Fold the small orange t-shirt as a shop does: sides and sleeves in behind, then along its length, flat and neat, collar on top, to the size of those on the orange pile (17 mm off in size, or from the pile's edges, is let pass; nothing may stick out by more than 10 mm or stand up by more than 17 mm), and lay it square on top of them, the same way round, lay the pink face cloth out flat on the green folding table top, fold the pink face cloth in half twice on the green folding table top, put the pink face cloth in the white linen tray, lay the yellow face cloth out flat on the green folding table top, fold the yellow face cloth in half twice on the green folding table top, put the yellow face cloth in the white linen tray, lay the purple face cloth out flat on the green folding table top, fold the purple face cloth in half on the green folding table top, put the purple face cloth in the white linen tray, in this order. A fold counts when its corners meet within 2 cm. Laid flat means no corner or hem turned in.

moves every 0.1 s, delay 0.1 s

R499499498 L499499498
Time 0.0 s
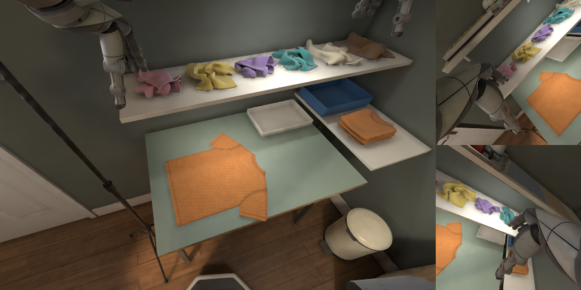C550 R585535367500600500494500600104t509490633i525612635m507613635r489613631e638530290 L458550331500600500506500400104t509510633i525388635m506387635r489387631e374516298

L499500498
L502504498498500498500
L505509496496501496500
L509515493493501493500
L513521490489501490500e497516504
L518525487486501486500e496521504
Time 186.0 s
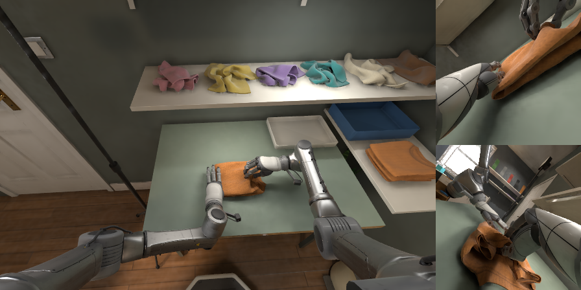C550 R533683360434575500425434496010t516534634i525560636m506559635r489556632e578635283 L497702349498591541506541409039t531395601i529345605m505334610r481343605e423637274

R504498499t501505500i500494500m500495500
R506498499t501507500i500494499m500495500
R506498499t501507500
R505498500t501508500
R505498500t501507498
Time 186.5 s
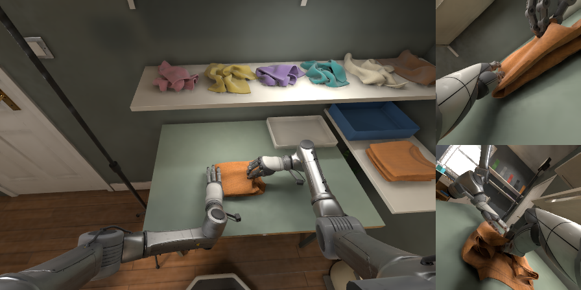C550 R536683360434575500425434496000t516539636i526555636m506554637r489551632e579635283 L498702349498591541506541409039t531395601i529345605m505334610r481343605e423637274

R506498499t502512496i498493497m500495497
R506498499t502516494i497490496m500493496 Lt500501501
R504499499t502517494
Rt502517495
Rt502517495
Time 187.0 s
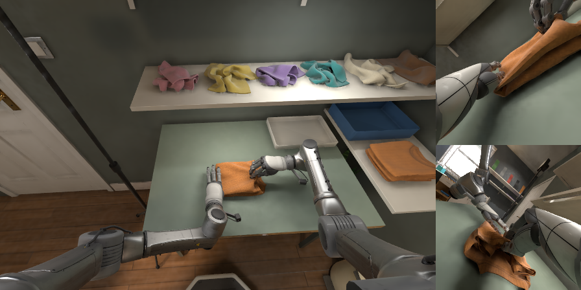C550 R538683360434575500425434496000t517539635i525555636m507554637r489551632e581634283 L498702349498591541506541409039t531395601i529345605m505334610r481343605e423637274

Rt502517495 Lt500501501
Rt502517495
R501497498t501514495i498493497m499496497r500503500
R504495498t500501498i500505500m500508499r500509500
R507493498t498486499i500518501m500519499r500528502
R510491498t497481499i500518499m499522499r500529501
R512491499t497482500i499519499m499518499r500518499
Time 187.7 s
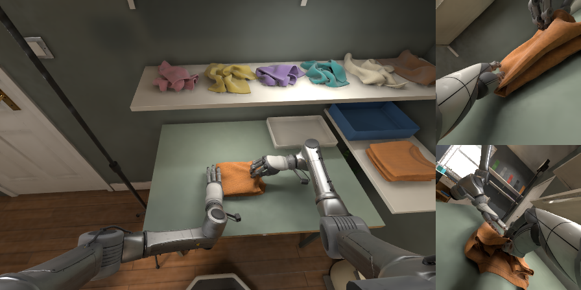C550 R540681360434575500425434496008t517538634i525561636m507563636r489563632e582634283 L497702349498591541506541409039t530396601i529345605m505334610r481343605e423637274

R513493501t499492500r500505498
R514494503i500506500m500503500
R514494503
R514494502
R514494501
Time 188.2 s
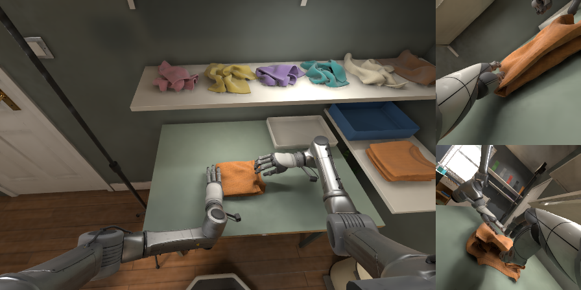C550 R548678361434575500425434496043t514521634i525580635m506580635r489581631e586632284 L497702349498591541506541409039t530396601i529345605m505334610r481343605e423637274

R512494501
R508495501
R504497500
hold
hold
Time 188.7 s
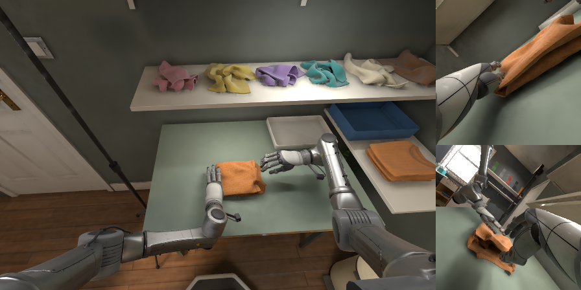C550 R553676362434575500425434496043t514521634i525580635m506580635r489581631e589630286 L497702349498591541506541409039t530396601i529345605m505334610r481343605e423637274

hold
Rt500503500i500504500m500501500
Rt503517500i501522499m500514503r500505501
Rt508545493i502544492m500542501r499518501
Rt513566478i503560476m499564489r495553491
Rt514564466i502548473m498561477r494557483
